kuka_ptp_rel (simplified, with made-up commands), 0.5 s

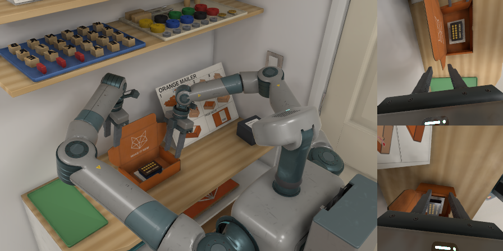R joints 104 35 -111 90 -69 66 -42, 666 -163 73, 0 25 -97, -100 1 0, 56. L joints 105 17 -91 74 92 -89 -34, 744 71 216, 22 -1 -97, -97 1 -22, 50. Torso joints 581. Base. Camera -249 641 1055, 59 -57 -57, -69 -72 2

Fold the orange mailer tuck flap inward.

R: PTP_REL {A1 0.04, A2 -0.03, A3 0.00, A4 0.02, A5 0.00, A6 0.03, A7 0.05}
L: PTP_REL {A1 0.23, A2 -8.46, A3 -0.44, A4 -8.04, A5 1.98, A6 -0.75, A7 0.46}
L: GRIP(40.1)
